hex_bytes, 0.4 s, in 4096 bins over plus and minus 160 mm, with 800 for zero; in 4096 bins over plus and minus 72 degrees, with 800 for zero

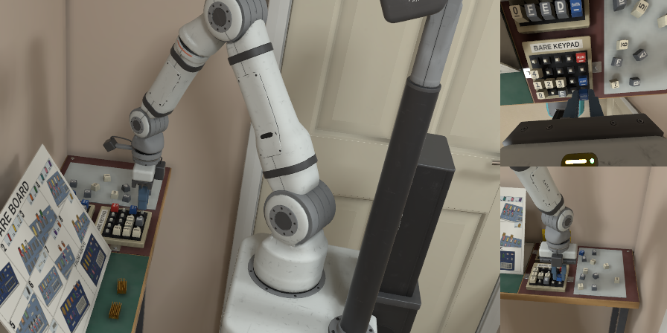R -138 924 1345, -1 100 0, 1 0 100, 17. Base. Camera 977, 7 51 86, 99 -13 0

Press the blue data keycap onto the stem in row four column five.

80080385C800800800FFB800800800
